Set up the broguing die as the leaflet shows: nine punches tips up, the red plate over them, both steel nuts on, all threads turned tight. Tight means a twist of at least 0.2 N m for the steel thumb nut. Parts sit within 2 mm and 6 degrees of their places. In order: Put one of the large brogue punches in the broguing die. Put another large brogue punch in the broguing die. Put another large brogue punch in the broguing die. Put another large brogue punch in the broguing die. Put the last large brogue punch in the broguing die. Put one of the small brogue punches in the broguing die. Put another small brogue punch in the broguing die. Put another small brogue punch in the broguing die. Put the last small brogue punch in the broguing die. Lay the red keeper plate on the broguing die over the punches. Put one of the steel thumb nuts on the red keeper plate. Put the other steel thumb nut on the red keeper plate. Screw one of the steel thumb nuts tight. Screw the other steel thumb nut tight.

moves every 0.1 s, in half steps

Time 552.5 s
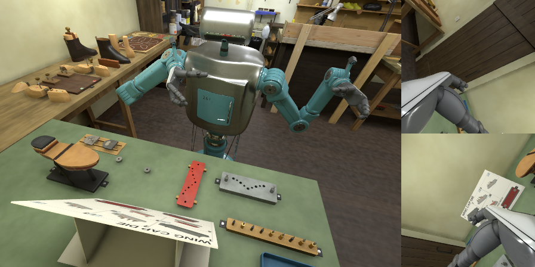C542 R497565377578488438446539425096t515488623i521606624m504606625e422609438 L627572379426489434440468573096t515512623i521394624m504394625e638641441

hold
Lm500502500
Li498500500m500519499
Li496500500m500544485
Li495500500m501556462
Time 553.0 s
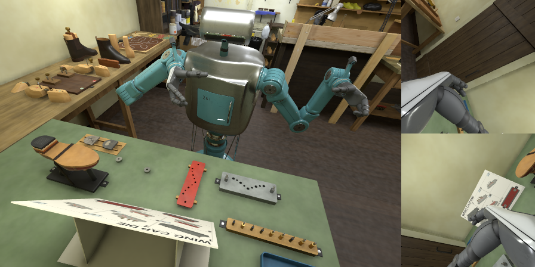C542 R497565377578488438446539425096t515488623i521606624m504606625e422609438 L627572379426489434440468573087t515512623i519395624m504425619e638641441

Lm502543456
Li498500500m502520467
hold
Lm500502493
